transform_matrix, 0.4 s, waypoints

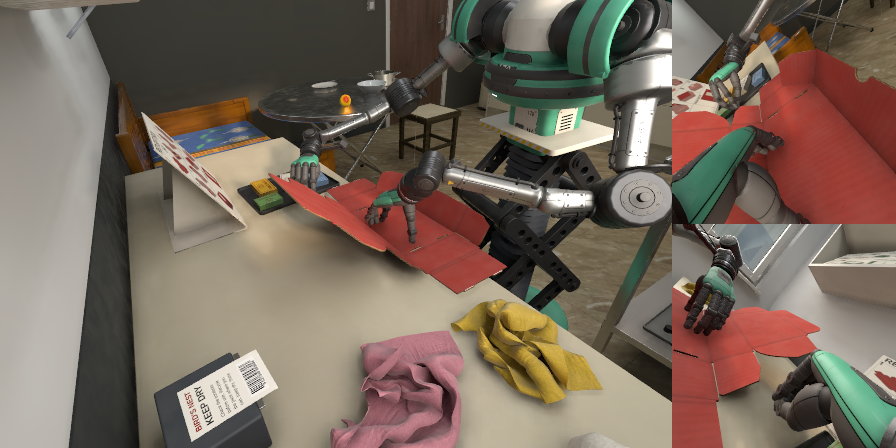R 590 -139 841, 21 59 -78, 27 73 63, 0, tips 14 39 124, 21 48 125, 4 50 124, -12 51 122, -28 53 110. L 425 80 815, 2 -2 -100, -32 95 -2, 96, tips 15 11 123, 21 -104 125, 4 -106 125, -13 -107 122, -28 -104 102. Base. Camera 717 743 1298, -18 -82 -54, -96 26 -8
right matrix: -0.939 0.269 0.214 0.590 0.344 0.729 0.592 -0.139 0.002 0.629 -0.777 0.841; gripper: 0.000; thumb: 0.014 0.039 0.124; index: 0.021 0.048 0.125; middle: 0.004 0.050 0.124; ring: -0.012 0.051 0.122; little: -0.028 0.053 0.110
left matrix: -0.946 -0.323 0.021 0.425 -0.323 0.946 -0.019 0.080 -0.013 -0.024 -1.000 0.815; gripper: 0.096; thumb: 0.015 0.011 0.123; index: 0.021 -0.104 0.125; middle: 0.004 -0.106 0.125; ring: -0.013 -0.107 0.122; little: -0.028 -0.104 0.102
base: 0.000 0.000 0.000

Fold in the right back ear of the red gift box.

right matrix: -0.936 0.273 0.224 0.592 0.353 0.728 0.587 -0.138 -0.003 0.628 -0.778 0.838; thumb: 0.015 0.042 0.123; index: 0.021 0.050 0.125
left matrix: -0.948 -0.318 -0.001 0.422 -0.318 0.948 0.006 0.081 -0.001 0.006 -1.000 0.804; gripper: 0.087; thumb: 0.015 0.007 0.123; index: 0.021 -0.106 0.125; middle: 0.006 -0.102 0.127
base: 0.000 0.000 0.001
